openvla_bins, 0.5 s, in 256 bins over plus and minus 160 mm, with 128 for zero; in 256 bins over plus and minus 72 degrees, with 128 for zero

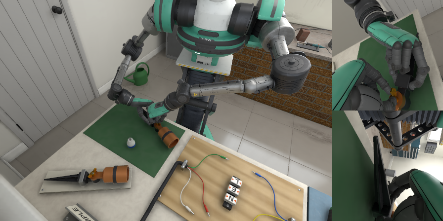R -65 49 833, 46 89 1, 80 -42 43, 27, tips 14 24 124, 22 67 125, 6 66 125, -10 43 56, -22 42 51. L -41 49 781, -2 70 71, 98 14 -11, 0, tips 16 -37 123, 16 -57 124, 6 -44 71, -9 -40 63, -21 -39 57. Base. Camera 1481, 3 -69 -72

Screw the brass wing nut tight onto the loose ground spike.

128 128 128 128 128 128 33 128 128 128 128 128 128 128 128 128 128 128 128 128 128 128 128 127 129 126 183 184 0 128 127 128 128 129 128 128 128 124 127 128 124 128 128 126 128 128 128
